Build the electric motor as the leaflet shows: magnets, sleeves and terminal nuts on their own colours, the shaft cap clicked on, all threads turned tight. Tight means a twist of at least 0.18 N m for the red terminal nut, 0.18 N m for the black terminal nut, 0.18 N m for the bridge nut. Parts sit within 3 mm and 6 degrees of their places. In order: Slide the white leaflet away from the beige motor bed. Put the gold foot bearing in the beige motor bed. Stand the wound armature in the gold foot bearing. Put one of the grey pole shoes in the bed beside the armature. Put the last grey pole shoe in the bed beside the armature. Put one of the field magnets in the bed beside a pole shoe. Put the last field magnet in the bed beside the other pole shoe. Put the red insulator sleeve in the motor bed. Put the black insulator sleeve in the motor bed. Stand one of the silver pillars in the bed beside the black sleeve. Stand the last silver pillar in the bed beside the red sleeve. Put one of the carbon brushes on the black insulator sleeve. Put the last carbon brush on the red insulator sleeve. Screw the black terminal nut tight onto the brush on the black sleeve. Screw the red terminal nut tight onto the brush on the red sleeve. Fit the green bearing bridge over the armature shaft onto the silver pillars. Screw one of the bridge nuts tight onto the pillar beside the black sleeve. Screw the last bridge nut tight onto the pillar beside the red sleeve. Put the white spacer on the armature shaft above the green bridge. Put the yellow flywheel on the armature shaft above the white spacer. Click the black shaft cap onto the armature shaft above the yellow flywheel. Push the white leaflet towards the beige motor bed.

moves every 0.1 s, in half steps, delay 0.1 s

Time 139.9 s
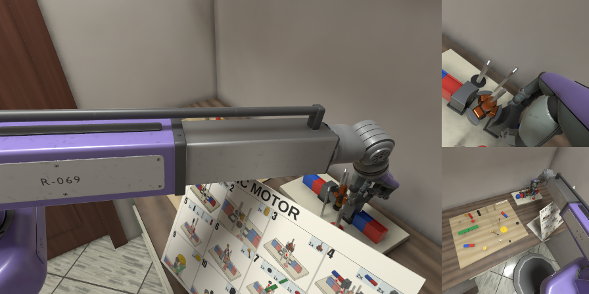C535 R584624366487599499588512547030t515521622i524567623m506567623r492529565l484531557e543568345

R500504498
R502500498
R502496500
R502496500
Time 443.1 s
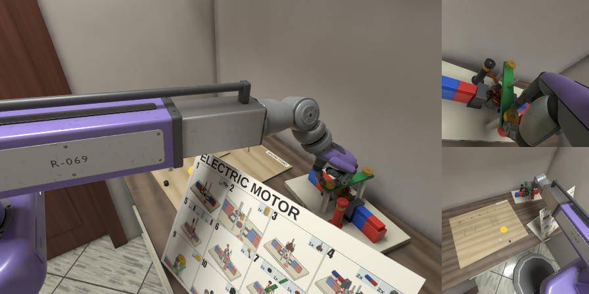C535 R566614371500600500600500491003t515530621i516563622m507533570r492529564l483531556e515561359

R498498498500552500500
R498496498500552500500
R498498498500554500500
R498498498500554500500
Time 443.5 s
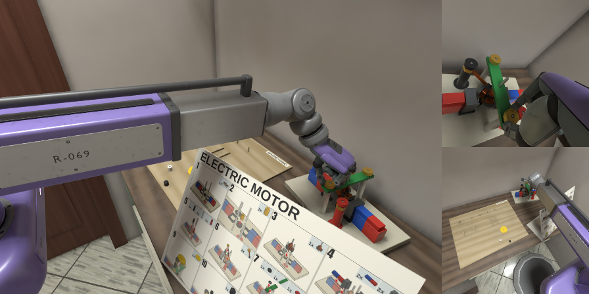C535 R566614371500600500591500458003t515530621i516563622m507533570r492529564l483531556e516561367

R498498498500552500500
R498498498500552502500
R498496498498552502500t505524490
R498496498500554502500
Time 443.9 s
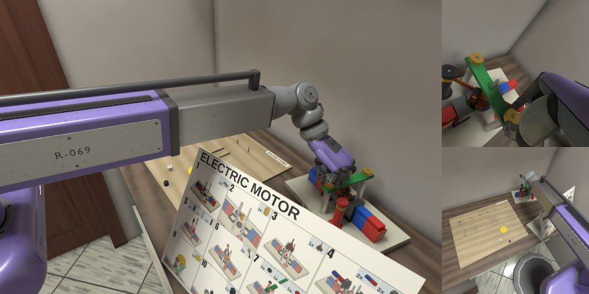C535 R566614371500600500570500429003t515530621i516563622m507533570r492529564l483531556e520561375

R498498498500552500500
R498498498500552500500
R498498500500552500500
R498496500500552502500
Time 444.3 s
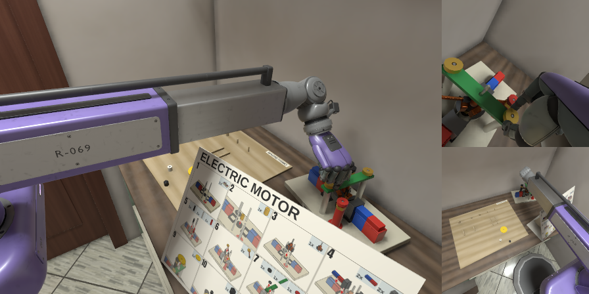C535 R566614371500600500541500409003t517530621i516563622m507533570r492529564l483531556e527561382

R498496498500552502500
R498498498500542500500
hold
hold
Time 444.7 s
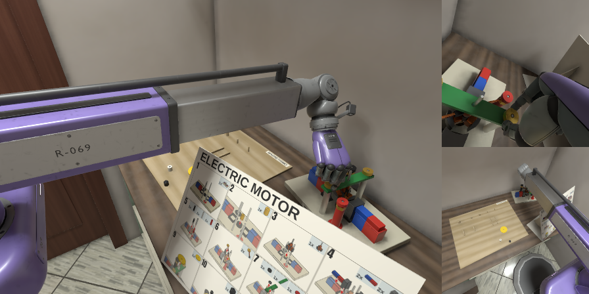C535 R566614371500600500512500401003t517530621i516563622m507533570r492529564l483531556e536562386

R498496500500500502500
Rt502525490
hold
Rt501519493i503482495
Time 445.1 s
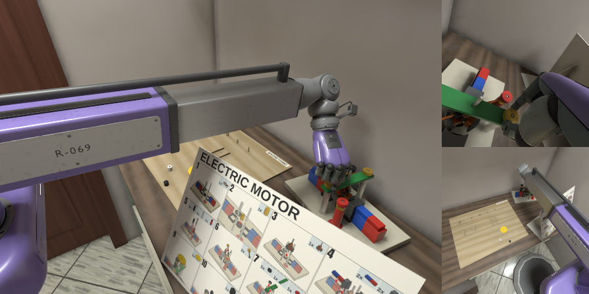C535 R566614371500600499511500401003t517531621i517564623m507533570r492529564l483531556e537562386

R498498498t501506498i501494499
Rt500499500i499500500r500500499
Ri499500500r500500501
Rt500499500r499500500
Ri501500500r500500499
Rt500497500i500502500r500500499
Rt499493500i500506500m500500504r500500503l500499504
Ri499508500m500501505r499501507l499500505
Rt498497500i499506500m500502511r499501505l500501509
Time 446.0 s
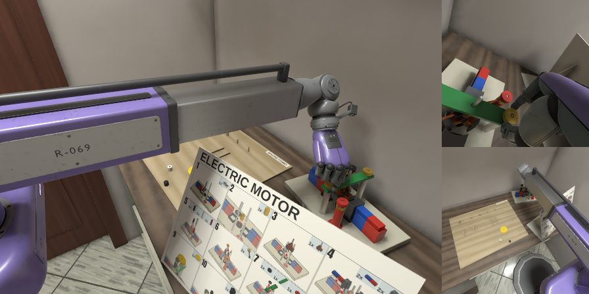C535 R566614371500600499511500401010t517525622i516568623m507533571r492529565l483531557e537562386

Rt499500500i499502500m500501506r500500503l500501505
Ri500499500m500500507r500501503l500501505
R500496498500480500500i500499500m499501506r500501503
R500496498502446498500r500501503
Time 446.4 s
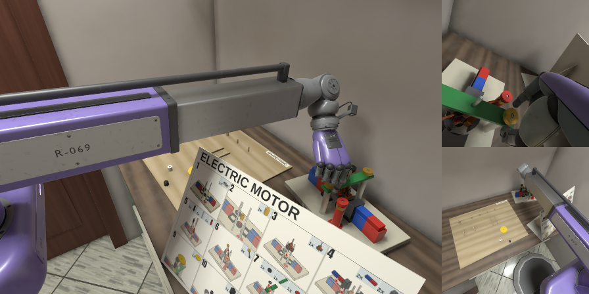C535 R566614371500600499511500401016t515522622i515573623m507534580r492529572l482531564e537562386

R500496498502416498500r500501503l500501502
R498498498502404498500m500501502r500501503l500501502
R498498498500402498500m500502502l500501502
R498498498500402498500l500500504
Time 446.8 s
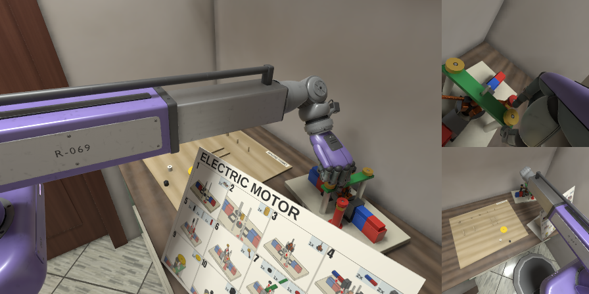C535 R566614371499600500554501416016t515523622i515573623m506535585r492531576l482532567e526561380

R498498498500402498500l500500503
R498498498500402498500l500500501
R498498498500402498500l500500501
R498498498502402498500
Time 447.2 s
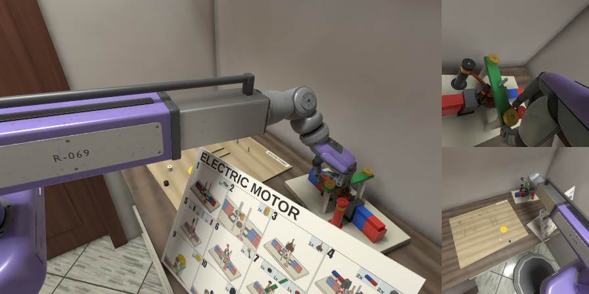C535 R566614371499600500594501465017t515523622i515573623m506536587r492531578l482533570e516561367

R500498498502400498500
R500498498502400498500
R500498498502402498500t500503500i500498500
R498498498502402500500t500504500i500497500
